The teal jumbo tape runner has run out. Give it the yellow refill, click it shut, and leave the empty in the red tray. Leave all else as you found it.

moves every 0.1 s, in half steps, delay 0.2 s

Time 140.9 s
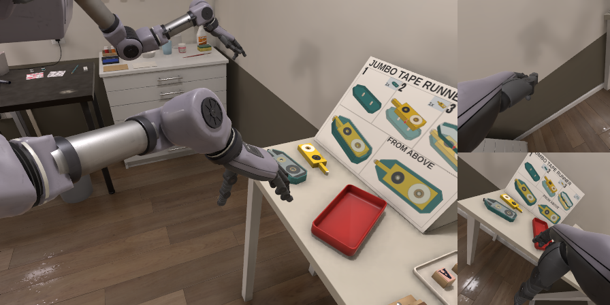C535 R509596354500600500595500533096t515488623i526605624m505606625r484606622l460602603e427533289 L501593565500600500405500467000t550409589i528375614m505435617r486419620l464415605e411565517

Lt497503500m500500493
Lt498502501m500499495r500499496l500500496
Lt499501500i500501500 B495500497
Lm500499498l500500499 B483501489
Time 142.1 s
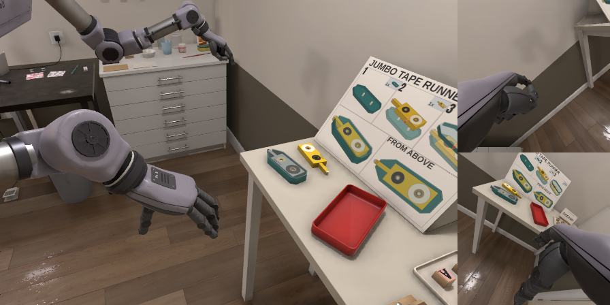C535 R472596334500600500598500521096t515488623i526605624m505606625r484606622l460602603e384532280 L491593545500600500402500480000t533422594i526390621m505460564r489463559l473464554e396565509

hold
hold
hold
hold
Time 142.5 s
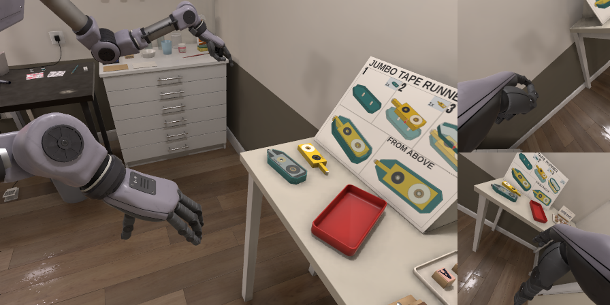C535 R468596333500600500598500519096t515488623i526605624m505606625r484606622l460602603e379533280 L490592543500600500402500481000t533422594i526390621m505460564r489463559l473464554e394565508

R507502505t500502501i500499501m500498500r500498500l500499501 L504502489500504500500
R516504516t500505501i500495501m500495500r500495500l501497502 L508506475500508497500
R528508537500496500500t500504501m500495500 L514512454501512494500
R539510550500494500500t500504501i500497500m500495500r500496500l501497501 L518518438501518494500
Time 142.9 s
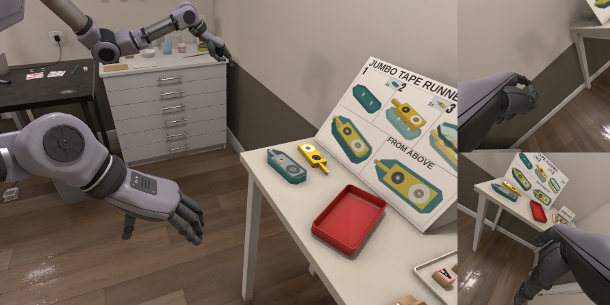C535 R469596333500600500598500519096t515488623i526605625m505606625r484606622l460602603e378536282 L490593542500600500402500482000t533422594i526390621m505460564r489463559l473464554e395565508

R551512564500492500500t500512502i500499500m500498500 L525524417501524492500
R561512577499492498500t500501500i501507498r500499500 L530528405499528490500
R565514584500492500500t500498499i501505498m500499500r500499500 L532530398499530490500
R566514583500492500500t500507501i500502499m500496500 L532528401499530490500
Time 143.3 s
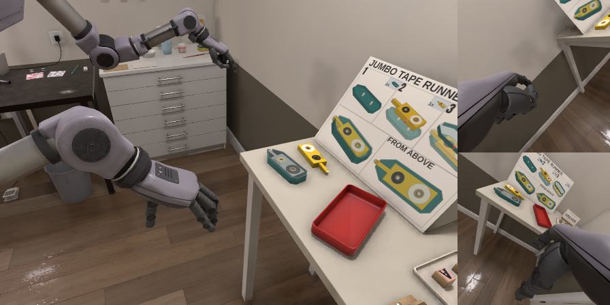C535 R477598343500600500597500523086t515496625i525595627m505600625r484600622l462595606e378567311 L494596529505600500400505495000t533422594i526390621m505460564r489463559l473464554e395569500

R567514580500490500500t500498500i501505499m500499500 L532528395497530490500
R566516583499490498500i500504498m500501500 L531528396497530490500
R566516583499492498500 L532528398497530490500
R565516581500492500500 L532530401497530490500
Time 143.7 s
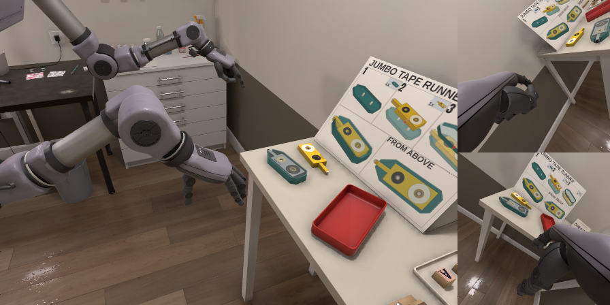C535 R491601361500600501596500529082t515500626i525596627m505597625r485599622l462594607e393581346 L502603507512599498402512517000t533422594i526390621m505460564r489463559l473464554e399572486

R565514581500492500500i500504498 L533528399495530488500
R565514581499492498500 L532528398494530489500
R565516581499492498500 L531528399495530491500
R568516581502492499500 L532530398495532491500
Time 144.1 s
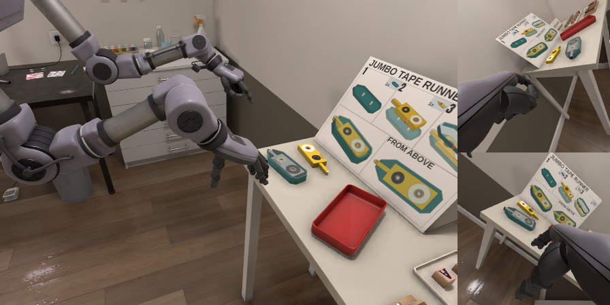C535 R505605378499600500594501535088t515494625i525596627m505599625r485599622l462594607e406579368 L509609485519598493410520538000t533422594i526390621m505460564r489463559l473464554e403572474

R568514581502492499500 L534530397492532491500
R567516580500492497500 L533528399492530491500
R565516581500492497500 L528524409494526492500
R565516578502492499500 L526522421493522495500
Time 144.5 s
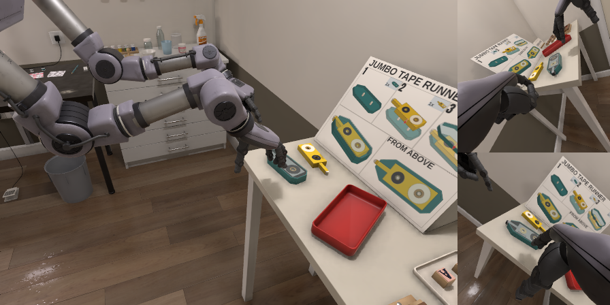C535 R519608396499600500591501541088t515494625i525596627m505599625r485599622l462594607e419572380 L516615463522596484422527556000t533422594i526390621m505460564r489463559l473464554e411568466

R559514571502492499500 L518516443495518497500
R550512560500494497500 L512508467497510497500
R535510541502496499500 L503504485499504498500
R520508525
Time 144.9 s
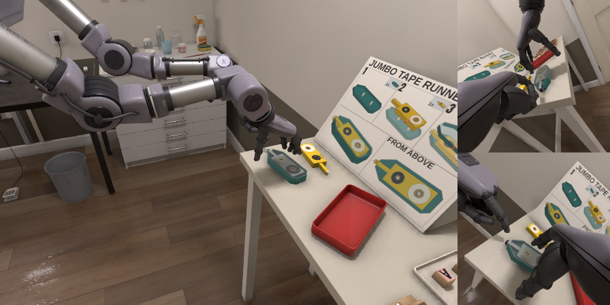C535 R532611413500600500588500547088t515494625i525596627m505599625r485599622l462595607e432561388 L522620446523594476434533567000t533422594i526390621m505460564r489463559l473464554e420561463

R512504508
hold
R500502500500500500500
hold
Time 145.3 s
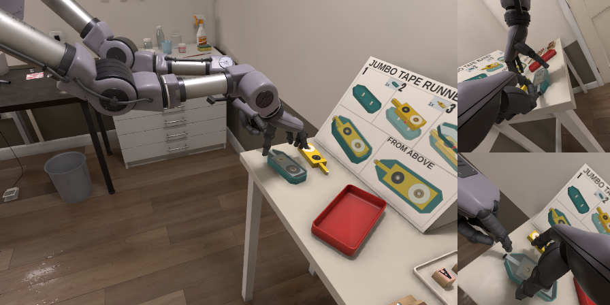C535 R537612420500600500587500549088t515494625i525596627m505599625r485599622l462595607e439555390 L522620444523594475435534568000t533422594i526390621m505460564r489463559l473464554e422559462

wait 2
L502502499
hold
L503500500
hold
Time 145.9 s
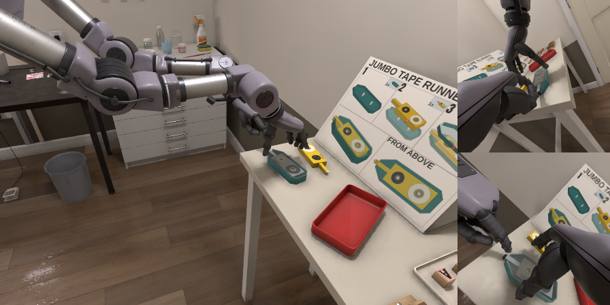C535 R537613420500600500587500549088t515494625i525596627m505599625r485599622l462595607e439555390 L522620444523594475435534568000t533422594i526390621m505460564r489463559l473464554e422559463

hold
hold
R499512498t500501499m500497500r500497500l501496502 L499504498500502500500
R499526498t500505499i500501498m500493500r501493500l502493503 L499508498
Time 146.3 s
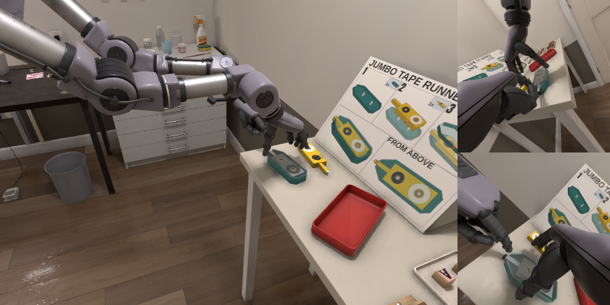C535 R537613420500600500587500549088t515494625i525596627m505599625r485599622l462595607e439555390 L523620444523594475435534568000t533422594i526390621m505460564r489463559l473464554e422559463

R499536498499500498500t500508499i500497498m500490500r501491500l502491502 L498512501
R502536499t500510500i500494499m500490500r501490500l502491501 L498518501
R500526500t500510500i499493499m500490500r501490500l502491500 L498518501
R502516499t500511500i499492500m500489500r501489500l502491500 L500518500
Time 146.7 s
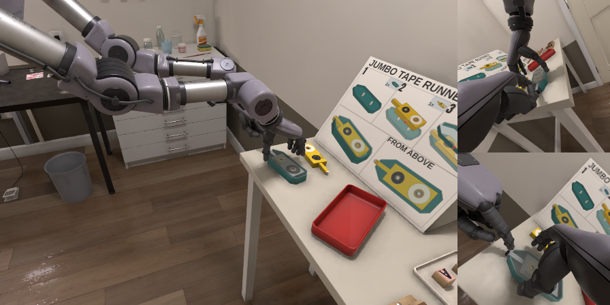C535 R537618419500600500587500549076t515501624i525594626m505591625r485591622l464586610e440554390 L522622444523594475436534569000t533422594i526390621m505460564r489463559l473464554e423558463

Rt500511500i499490500m500489500r501489500l502490500 L500516500
R500502500t500511500i499490500m500489500r501489500l502490500 L500512500
Rt500499500i499489500m500501500r500501500l502491500 L500506500
Ri499489500l501496500 L500504500
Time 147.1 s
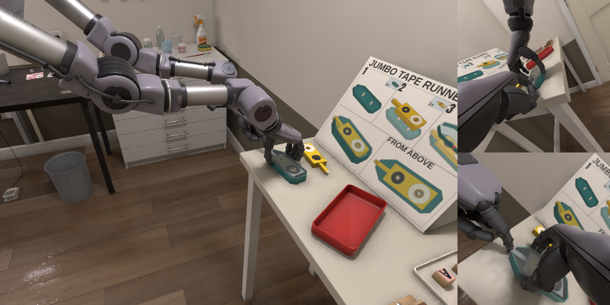C535 R537621419501600500587500549056t515510624i524583626m505580626r486579622l466573610e441553389 L522626444523594475436534569000t533422594i526390621m505460564r489463559l473464554e425557464

Rt500509500i500498500m500496499r500498499l499505500 L500504500500502500500
Rt501527496i499491498m500490498
Rt503543490i499483496m500487497r500495499 Li500502501
Rt504545487i498479495m500487496r500495499
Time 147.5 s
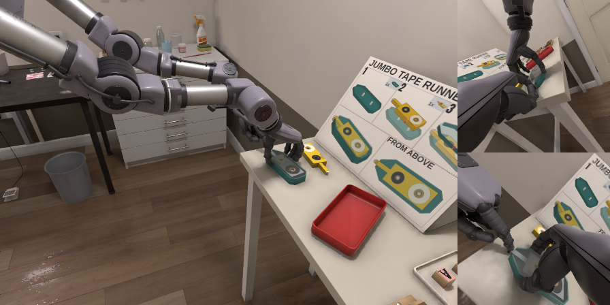C535 R537621419501600500587500549054t515509624i523579626m505578625r486578622l467571610e441553389 L523626444523594475437535569000t533422594i527389621m505460564r489463559l473464554e426556465

Rt504545487i498477495m500485496r500494499
R500498500l500498500
R500494500 Li500503501
R500490500
R500484500 L499502498
R503482500
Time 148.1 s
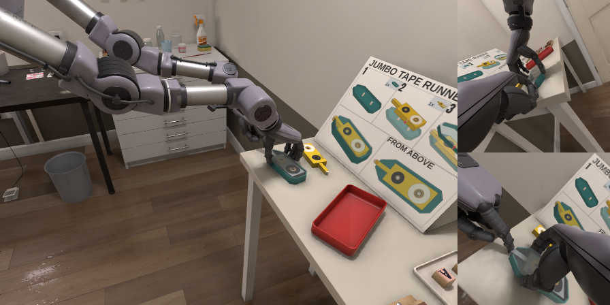C535 R537621419500600500587500549051t515512624i523579625m505578625r486578621l467572610e440554389 L523627444523594474437535569000t533422594i527389621m505460564r489463559l473464554e426555465

R500484500
R500484500
R500486500
R500488500 L500498500
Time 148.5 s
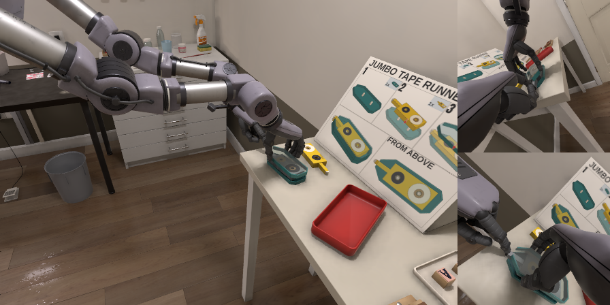C535 R537618419501600500587499549051t515512624i523579625m505578625r486578621l467572610e440554389 L523627444523594475436534569000t533422594i526390621m505460564r489463559l473464554e426555465

R498490501 L500496500
R498494501
hold
hold
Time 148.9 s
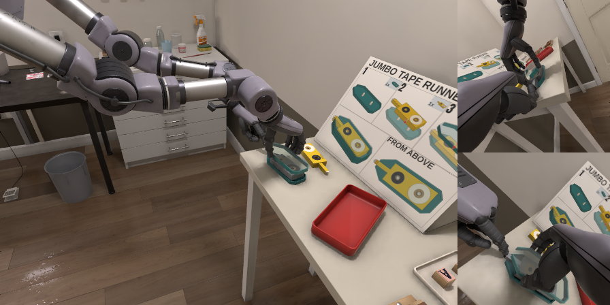C535 R537615419501600500587499549051t515512624i523579625m505578625r486578621l467572610e439555390 L522626444523594475437534569000t533422594i526391622m505460564r489463559l473464554e426556465

R499500490500502500500 L498492501
R501498479500504500500t505544486 L497484503i500499500
R499500459500508500500 L488476510
R500498440500512500500 L477472519
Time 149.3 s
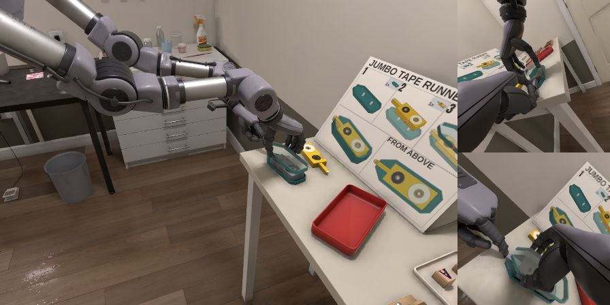C535 R537614419501600500588499548051t515512624i523579625m505578625r486578621l467572610e439555390 L522626444523594475436534569000t533422594i526391622m505460564r489463559l473464554e425556465

R499500420500516500500 L459472535
R500500409500518500500 L443470545
R498502408500518500500 L436468551
R499502415500518500500 L432466556
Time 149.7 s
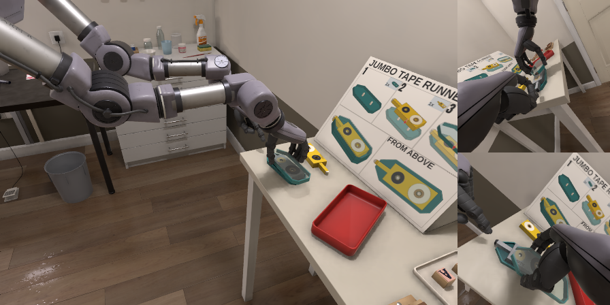C535 R537614407501600500591499541051t515512624i523579625m505578625r486578621l467572610e436560384 L517620449523594475436534569000t533422594i526390622m505460564r489463559l473464554e416564464

R500510428498514501500 L428464560
R499520446498510501500 L429464559
R500530472500506500500 L440470550
R500538487 L449474542
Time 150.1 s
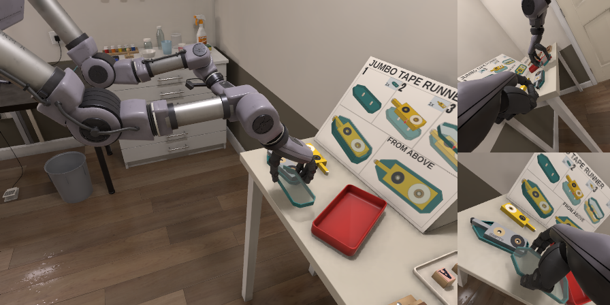C535 R537615389500600500596500529051t515512624i523579625m505578625r486578621l467572610e434564375 L503612460524594475436534569000t533422594i526390622m505460564r489463559l473464554e401573469

R500532497 L465482529
R502522499 L478488518
L492494506
R500502500
